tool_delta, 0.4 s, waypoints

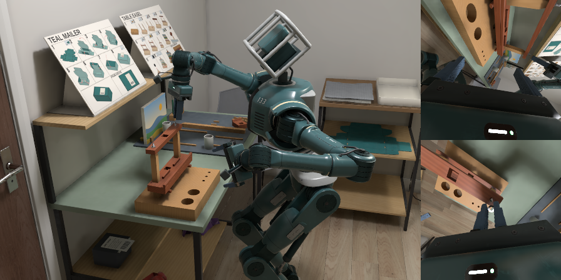R -136 562 1549, -13 99 -7, -46 0 89, 14. L 21 656 1305, -51 49 71, -28 -87 41, 110. Base. Camera 835, -1 39 92, 100 3 0

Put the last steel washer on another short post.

R510501501500503500486 L500500500500500500500
